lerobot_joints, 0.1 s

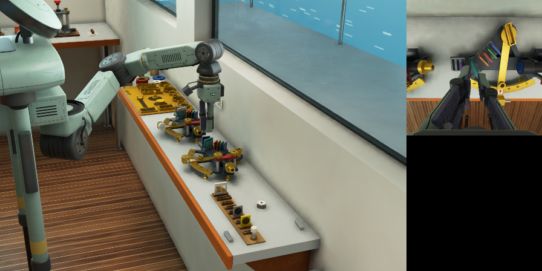R joints -51 108 70 101 67 105 129, 681 -25 111, -1 0 -100, -10 -100 0, 12. Torso joints 587. Base. Camera -29 -1547 776, 38 84 -38, 91 -41 1
{"j1.pos": -51.3, "j2.pos": 108.4, "j3.pos": 69.9, "j4.pos": 101.1, "j5.pos": 67.0, "j6.pos": 105.1, "j7.pos": 129.3, "grip.pos": 10, "t1.pos": 587.1, "forward.pos": 0.0, "left.pos": 0.0, "turn_left.pos": 0.0}

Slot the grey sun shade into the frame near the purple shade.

{"j1.pos": -45.5, "j2.pos": 110.1, "j3.pos": 70.8, "j4.pos": 102.4, "j5.pos": 65.3, "j6.pos": 103.2, "j7.pos": 122.2, "grip.pos": 10, "t1.pos": 587.3, "forward.pos": 0.0, "left.pos": 0.0, "turn_left.pos": 0.0}
